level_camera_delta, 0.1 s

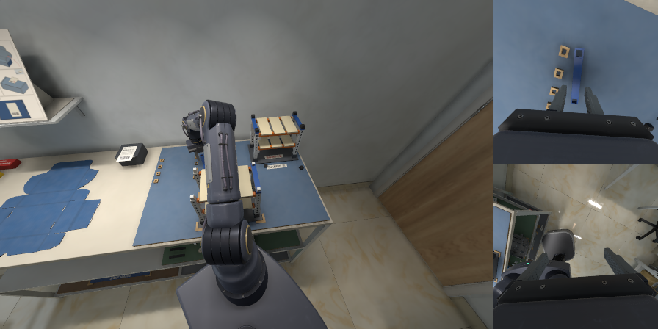R 513 329 -61, 0 100 0, 61 0 -80, 110. L -245 656 627, 0 100 -1, 94 1 35, 35. Base. Head 53 49. Camera 725, 0 75 66, 100 0 0

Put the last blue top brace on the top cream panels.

R500500500500500500500 L501510500500499500500 B500500500 E499500
